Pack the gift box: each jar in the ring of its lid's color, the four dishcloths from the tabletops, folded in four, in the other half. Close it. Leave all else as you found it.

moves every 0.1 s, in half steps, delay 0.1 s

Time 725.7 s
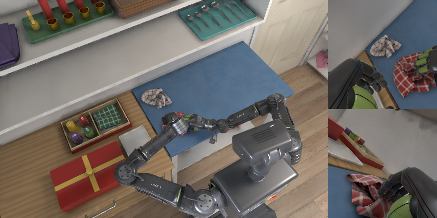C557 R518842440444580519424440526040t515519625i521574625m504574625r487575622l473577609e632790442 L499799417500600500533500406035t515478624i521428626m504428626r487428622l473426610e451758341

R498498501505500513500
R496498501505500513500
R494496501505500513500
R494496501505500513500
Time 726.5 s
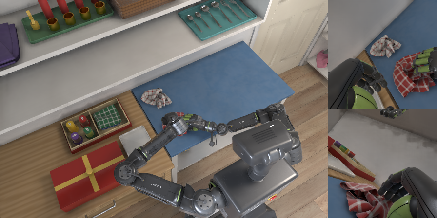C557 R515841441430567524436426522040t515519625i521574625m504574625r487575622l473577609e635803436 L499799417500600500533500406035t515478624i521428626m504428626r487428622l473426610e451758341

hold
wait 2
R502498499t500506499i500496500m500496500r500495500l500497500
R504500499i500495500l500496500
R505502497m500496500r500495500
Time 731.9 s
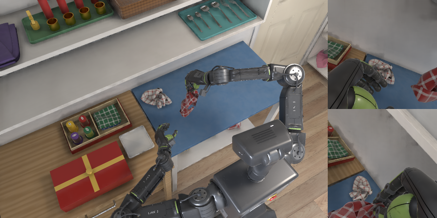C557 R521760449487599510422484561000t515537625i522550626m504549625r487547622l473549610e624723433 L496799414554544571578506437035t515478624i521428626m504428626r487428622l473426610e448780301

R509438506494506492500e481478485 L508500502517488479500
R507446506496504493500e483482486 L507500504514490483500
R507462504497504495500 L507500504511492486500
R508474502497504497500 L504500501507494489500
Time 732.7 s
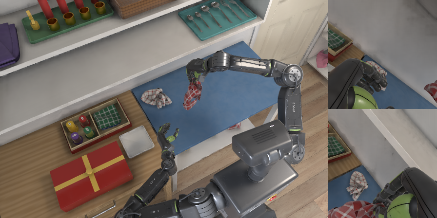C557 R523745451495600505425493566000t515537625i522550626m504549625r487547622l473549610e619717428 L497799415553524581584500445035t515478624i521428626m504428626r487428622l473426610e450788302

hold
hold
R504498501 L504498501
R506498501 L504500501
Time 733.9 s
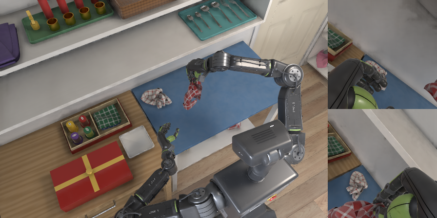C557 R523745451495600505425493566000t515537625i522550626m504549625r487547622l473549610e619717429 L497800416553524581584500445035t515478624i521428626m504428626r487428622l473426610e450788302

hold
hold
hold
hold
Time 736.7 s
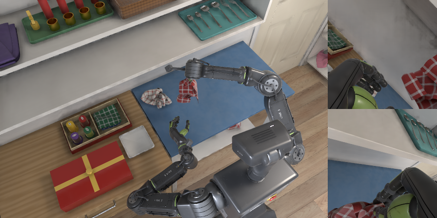C557 R521745454501600507518493598000t514537625i522550626m504550626r487547622l473549610e592709414 L510792422537516592593500463035t515478624i521428626m504428626r487428622l473426610e459809326

R501498502500530500500e460520495 L516490504502494499500e516510530
R500498502500530500500 L516490504502494499500e512506527
R500498502500528500500e459528501 L516490504502494499500
R502498500502522500500 L514494503
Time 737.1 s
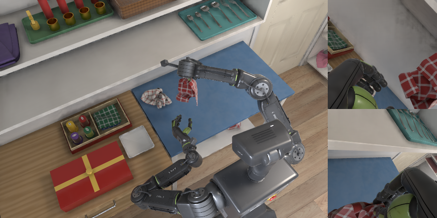C557 R520745455502600507540493592000t514537625i522550626m504550626r487547622l473549610e584713412 L513790423532515593594500467035t515478624i521428626m504428626r487428622l473426610e463811333

R504500501500516500500 L512494503502498500500
R504496501500508500500 L508494502
R502498499
hold
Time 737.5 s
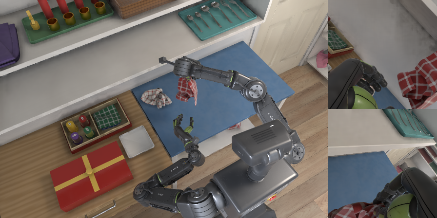C557 R520745455503600506548493587000t514537625i522550626m504550626r487547622l473549610e579716411 L515790423531514594595500469035t515478624i521428626m504428626r487428622l473426610e465813336

hold
hold
hold
hold
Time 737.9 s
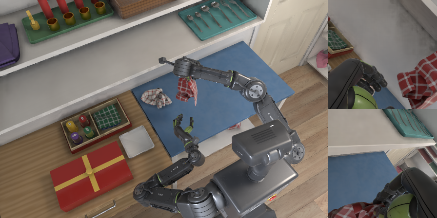C557 R520745455503600506548493587000t514537625i522550626m504550626r487547622l473549610e579716411 L515790423531514594595500469035t515478624i521428626m504428626r487428622l473426610e465813336

hold
hold
hold
hold
L510500509500498500500t500499500i500502500m500501500r500503500l500504500
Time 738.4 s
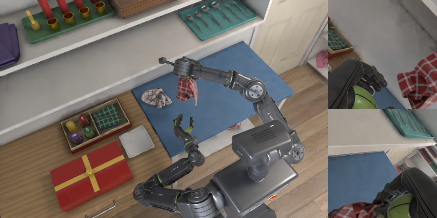C557 R520745455503600506548493587000t514537625i522550626m504550626r487547622l473549610e579716411 L515790423531514594595500469035t515478624i521428626m504428626r487428622l473426610e465813336

L518502519502498499500t500494499i500504499m500502499
L523504524504498499500t500496500i500504500m500503500
L525506526504496499500t500495499i500503499m500502499
L525504526504496499500t500502500i501500500m500499500
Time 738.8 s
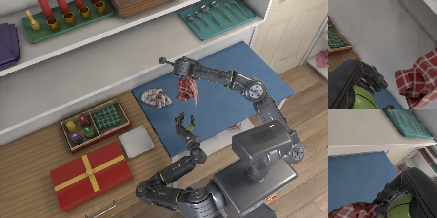C557 R520745455503600506548493587000t514537625i522550626m504550626r487547622l473549610e579716411 L517790427530512595595500470029t515475624i521431625m504430625r487431622l472429610e468815340

L525502526504498499500t500501500m500501500
L523502526504498499500e537526517
L523504524504498499500
L523504526504496499500i499500500
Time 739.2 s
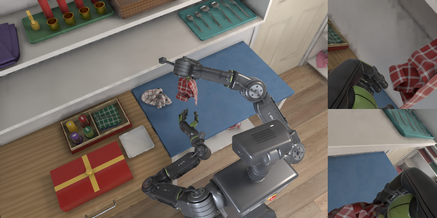C557 R520745455503600506548493587000t514537625i522550626m504550626r487547622l473549610e579716411 L522791433528509596596500472029t515475624i522431625m504431625r487431622l472429610e475820345

L522504528504496499500
L520504529
L518502529502500500500
L516500530
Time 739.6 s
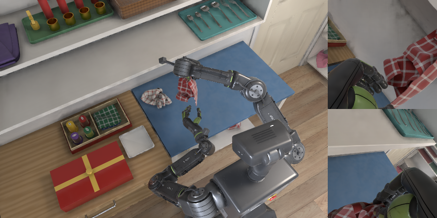C557 R520745455503600506548493587000t514537625i522550626m504550626r487547622l473549610e579716411 L525792438526506596597500474028t515475624i521431625m504432625r487431622l472429610e482822350

L514500530e513494524
L511498531
L511498531e521502517
L508500527e527510508
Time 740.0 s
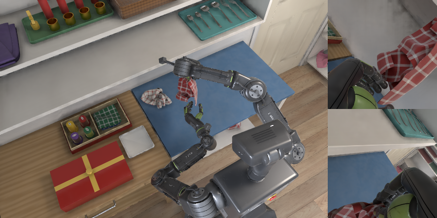C557 R520745455503600506548493587000t514537625i522550626m504550626r487547622l473549610e579716411 L528793446526505596597500474028t515475624i521431625m504432625r487431622l472429610e485822354

L508500518e524512503
L504498509
hold
hold
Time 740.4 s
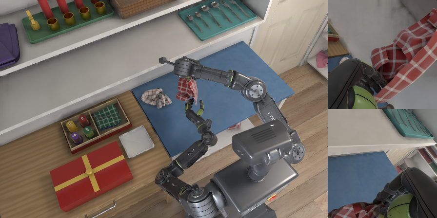C557 R520745455503600506548493587000t514537625i522550626m504550626r487547622l473549610e579716411 L530793451526505596596500474028t515475624i521431625m504432625r487431622l472429610e489824356

hold
L502498499
hold
Lt500496500i500504500m500505500r500505500l500505500
hold
Li500504500m500505500r500505500l500505500
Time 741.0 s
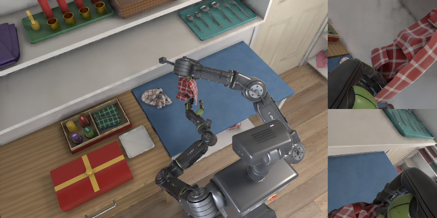C557 R520745455503600506548493587000t514537625i522550626m504550626r487547622l473549610e579716411 L530793451526505596596500474025t515473624i521433625m504434625r487433622l472432610e489824356

Lt500497500i500504500m500505500r500505500l500506499
Lt500497500i500504500m500505500r500505500l500506499
Li500505500m500505500r500505500l500506500
Lt499497500i500505500m500505500r500505500l500505500
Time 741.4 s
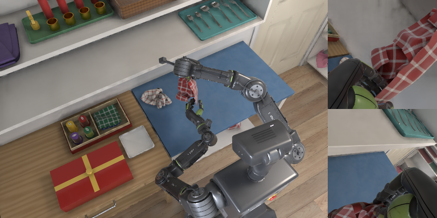C557 R520745455503600506548493587000t514537625i522550626m504550626r487547622l473549610e579716411 L530793451526505596596500474015t516470624i521438625m504440625r487439622l472439609e489824356

Lt499497500i500505500m500505500r500505500l500505500
Lt500496500i500505500m500505500r500505500l500505500
Lt500496500i500505500m500505500r500506500l500504500
Lt500496500i500505500m500504500
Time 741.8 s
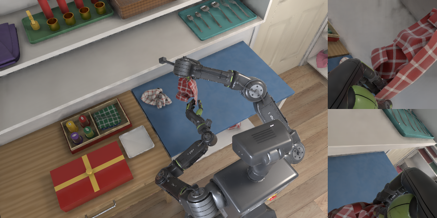C557 R520745455503600506548493587000t514537625i522550626m504550626r487547622l473549610e579716411 L530793451526505596596500474006t515466624i521444625m504446625r487445622l472445609e489824356

Lt500496500i500505500
Lt500496501i500505500m500505500r500505500l500504500
Lt500496500i500506499l500504500
Lt500494500
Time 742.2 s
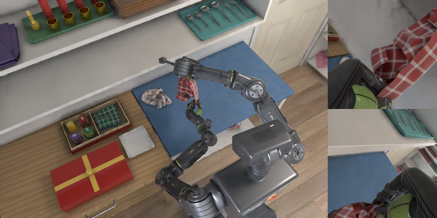C557 R520745455503600506548493587000t514537625i522550626m504550626r487547622l473549610e579716411 L530793451526505596596500474000t515463625i521448626m504450626r487451622l472448609e489824356

Lt500492499l501502500
Lt500493498m500502499
Lt501488496i499508497m500504498
Lt501485494i499510496m500506497
hold
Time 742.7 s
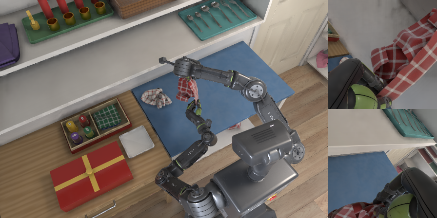C557 R520745455503600506548493587000t514537625i522550626m504550626r487547622l473549610e579716411 L530793451526505596596500474000t515462626i521448626m504451626r487453622l472451609e489824356

hold
L502498500
hold
Lm501503498
hold
L500498500
hold
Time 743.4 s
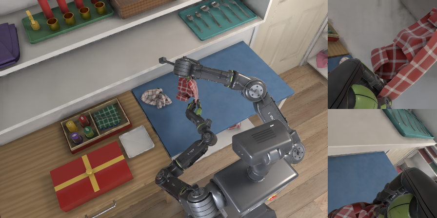C557 R520745455503600506548493587000t514537625i522550626m504550626r487547622l473549610e579716411 L530793451526505596596500474000t515462625i521449626m504453625r487453622l473451609e489823356

hold
hold
L502498500
hold
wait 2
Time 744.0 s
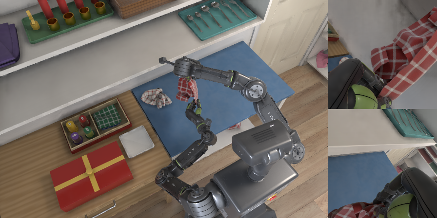C557 R520745455503600506548493587000t514537625i522550626m504550626r487547622l473549610e579716411 L529793452526505596596500474000t515462625i521448626m504453625r487453622l473451609e489823356

hold
R514496503501494502500e520502519 L493492494493502504500
R524492510503488505500e546496533 L486488491485504511500
R536490514502482509500 L480484487480506516500
R540488515504478511500 L477480484477508519500
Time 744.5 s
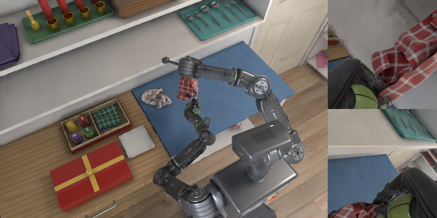C557 R523745457500600508543493590000t514537625i522550626m504550626r487547622l473549610e584716415 L527792450528514595596503472000t515462625i521448626m504453625r487453622l473451609e487822356

R542492514504478511500 L475478484475510519500
R540492513504478509500 L475474486475510519500e457454508
R538496513502476509500 L475472486473508520500e460448513
R538500513502476511500 L475470486473508520500e466446515
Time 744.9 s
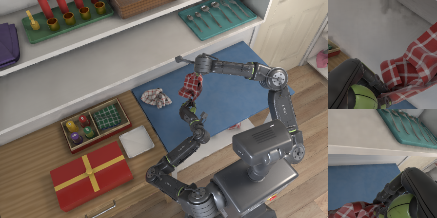C557 R531743461492599510528493596000t514537625i522550626m504550626r487547622l473549610e601713422 L522788447530535589593510464000t515462625i521449626m504453625r487453622l473451609e478814357

R538502513504476511500 L478468489475510519500e470448514
R537504511504476509500 L479466491475510519500e474446516
R535506508502478509500 L479462491475508521500e479442520
R535508508502478511500 L479460491475508521500e483440519
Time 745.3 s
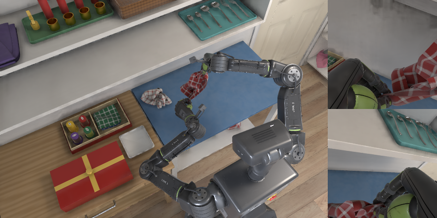C557 R538745463483598510511492599000t514537625i522550626m504550626r487547622l473549610e617715427 L517783445530555578588515455000t516462625i521449626m504453625r487453622l473451609e472803360

R531512507504476511500 L483460492475508519500e487440520
R529514507504476509500 L485458494475508519500
R527516506504478509500 L488456497475508521500
R528516504504478511500 L488454497475510521500
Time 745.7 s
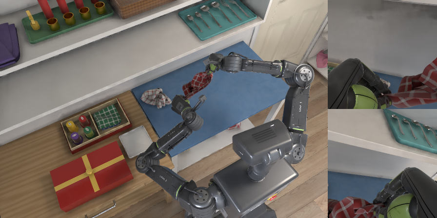C557 R545748465474596508494490599000t514537625i522550626m504549626r487547622l473549610e632721431 L513775443525573564583518447000t516462625i521449626m504453625r487453622l473451609e469790364

R524518502502476511500 L490454498475510519500
R522518501502476509500 L492452500473508518500e502422519
R518518500504478509500 L496452501475508519500e501408513
R517522498504478509500 L498452501475508519500e504404507
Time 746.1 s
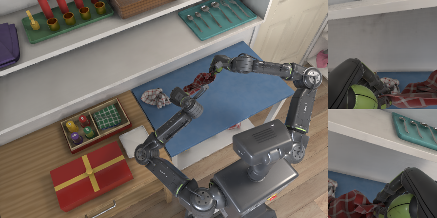C557 R549752466466594505478487597000t515538625i522550626m504549625r487547622l473549610e644729433 L511766443517587547576518438000t516462625i521449626m504453625r487453622l473451609e469775369

R513520497504476509500 L499452504475508519500e514410509
R511524496504476509500 L501452506475508521500e522414509
R509520496504476511500 L504450507475508521500e529412507
R508522494502478511500 L506452508475508519500e534416504
